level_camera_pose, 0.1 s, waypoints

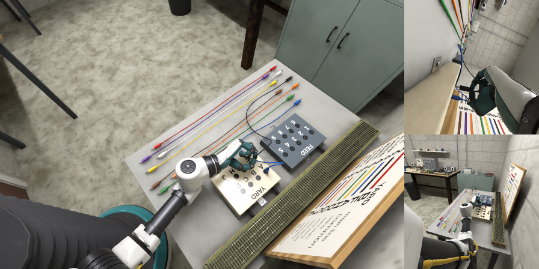R 144 612 235, 94 26 -24, 29 -17 94, 0, tips 16 40 106, 19 55 109, 7 45 63, -10 43 56, -22 42 51. Base. Camera 694, -4 88 47, 100 5 0
R536653309594526476529483594000t500500500i500500500m500500500r500500500l500500500 B500500500

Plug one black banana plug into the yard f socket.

R536657307593528476529485594000t503510493i501486492m500499500l501499501
